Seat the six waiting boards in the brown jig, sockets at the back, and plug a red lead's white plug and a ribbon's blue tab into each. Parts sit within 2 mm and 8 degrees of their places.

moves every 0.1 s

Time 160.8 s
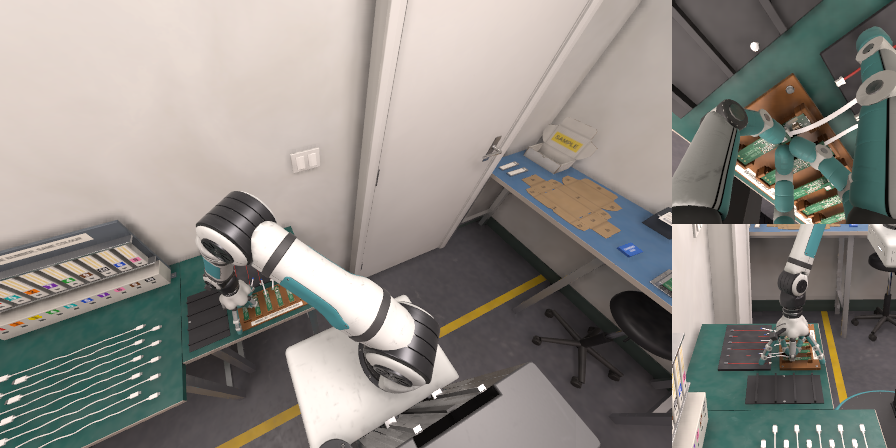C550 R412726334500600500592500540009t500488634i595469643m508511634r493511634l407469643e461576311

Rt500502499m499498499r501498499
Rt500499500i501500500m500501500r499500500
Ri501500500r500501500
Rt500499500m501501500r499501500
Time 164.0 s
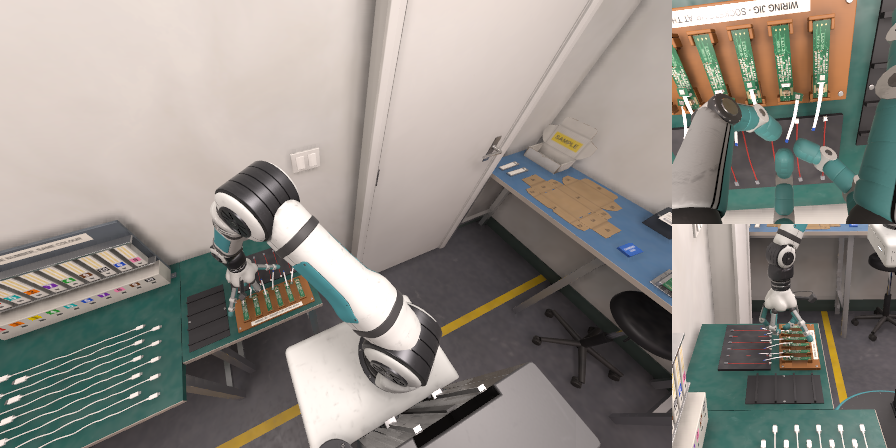C550 R419709347500600500419500559018t500483633i613463629m510514633r490514633l387463629e471564315

R501499500
hold
Rt500491507m505507507r495507507
Rt500469516m518525516r481525516
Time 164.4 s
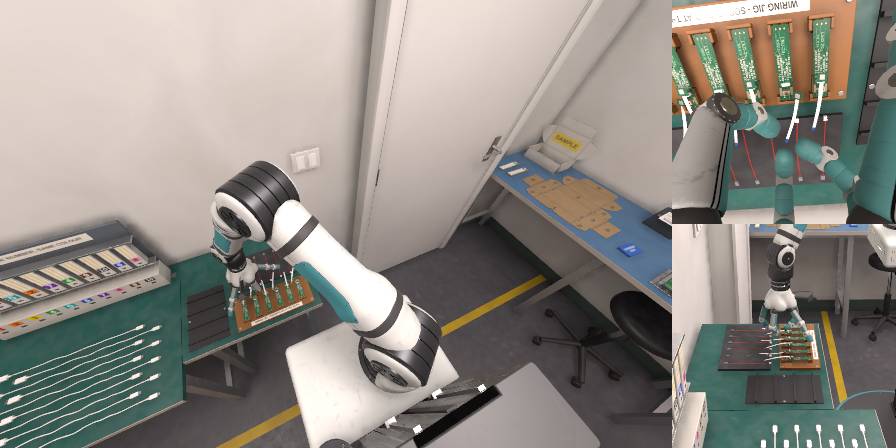C550 R419709347500600500419500559028t500477637i613463629m513518637r487518637l387463629e471565315

Rt500445516m530541516r470541516
Rt500442506m536549506r464549506
Rt500458497
Rt500480496m515520496r485520496
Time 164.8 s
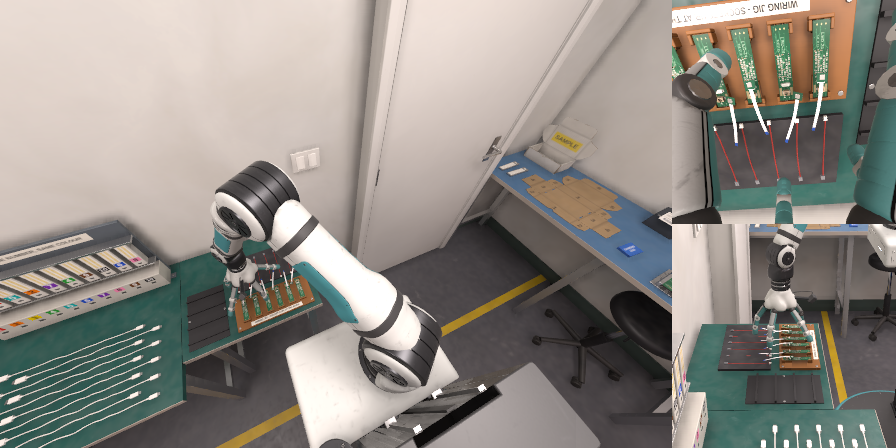C550 R419709347500600500419500559154t500413648i613463629m549568648r451568649l387463629e471564315

hold
Rm502503499
hold
B500499500
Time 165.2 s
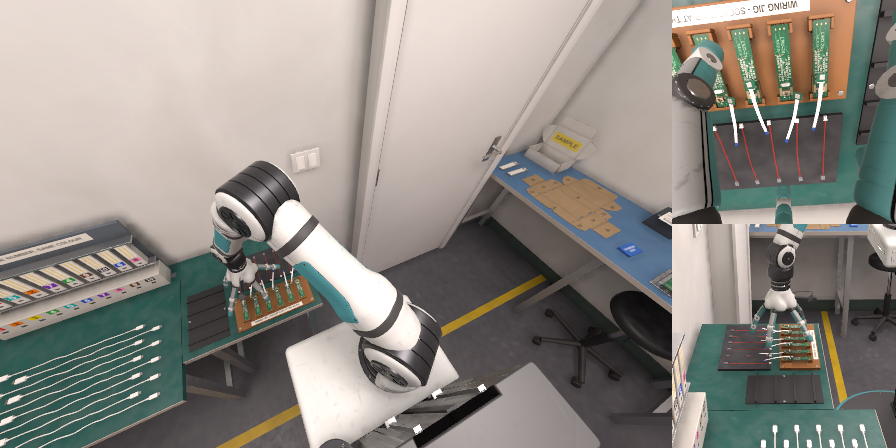C550 R419709347500600500419500559158t500410647i613463629m553573647r447573647l387463629e471564315

B500491500
B500476500
B501461500
B501451500
